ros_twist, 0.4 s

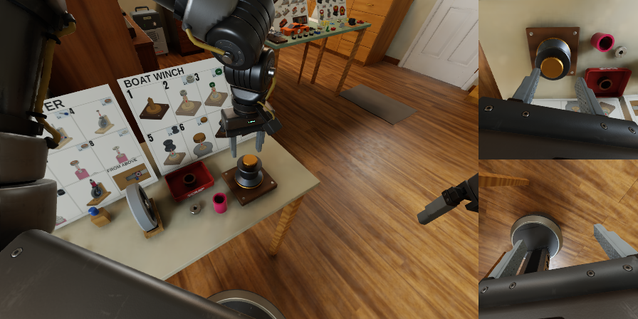R 392 -325 939, 0 0 -100, 0 -100 0, 110. L 470 116 932, 0 1 -100, -58 81 0, 58. Base. Head 18 48. Camera 126 23 1288, 64 21 -74, 31 -95 0

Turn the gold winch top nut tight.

right_twist: {linear: {x: 0.000, y: 0.000, z: 0.000}, angular: {x: 0.00, y: 0.00, z: 0.00}}
right_gripper: {position: 0.110}
left_twist: {linear: {x: -0.074, y: 0.108, z: 0.085}, angular: {x: 0.00, y: 0.00, z: 0.00}}
left_gripper: {position: 0.058}
cmd_vel: {linear: {x: 0.000, y: 0.000}, angular: {z: 0.000}}
head: {pan: 0.00, tilt: 0.00}
